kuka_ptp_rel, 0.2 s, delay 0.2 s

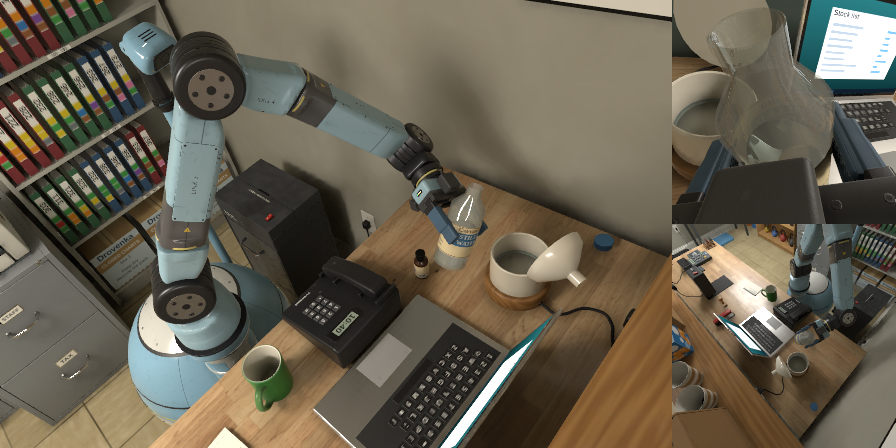R joints -64 24 -1 114 -80 71 109, 620 428 168, 88 -35 -33, -19 -89 42, 71. Camera 979 -101 893, -58 39 -71, 70 68 -20

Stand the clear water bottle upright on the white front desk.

PTP_REL {A1 -2.90, A2 2.29, A3 -0.51, A4 -0.39, A5 0.59, A6 -0.34, A7 11.12}
GRIP(64.0)
